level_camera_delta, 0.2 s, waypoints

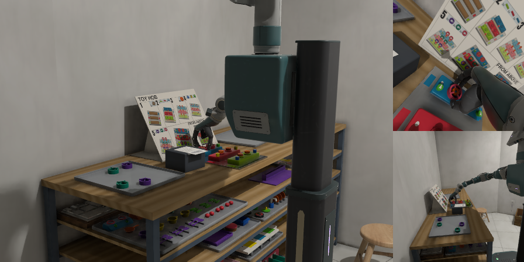R 29 438 1850, 1 100 0, -83 1 56, 39, tips 14 18 124, 25 73 126, 6 72 125, -10 43 56, -22 42 51. Base. Camera 484, 0 20 98, 100 0 0

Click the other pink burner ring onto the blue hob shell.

R500498500500500500513t501493500i500507500m500509500r500498504l500498504 B500500500
